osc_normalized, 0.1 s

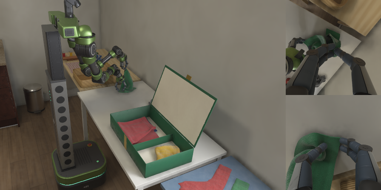R 512 168 32, 1 0 -100, -92 38 -1, 32, tips 0 -25 146, 12 24 146, -12 24 146. L 607 287 202, 14 0 -99, 91 39 13, 0, tips 0 10 144, 12 -3 147, -12 -3 146. Base. Camera -359 -1929 1185, 42 78 -47, 89 -45 5

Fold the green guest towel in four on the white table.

[0.003, 0.005, -0.007, 0.000, 0.002, -0.017, 0.50, 0.000, 0.000, 0.000, 0.000, 0.000, 0.000, 0.000, 0.000, 0.000, 0.000, 0.000, 0.000, 0.000, 0.000, 0.000, 1.00, 0.000, 0.000, 0.000, 0.000, 0.000, 0.000, 0.000, 0.000, 0.000, 0.000, 0.000, 0.000]
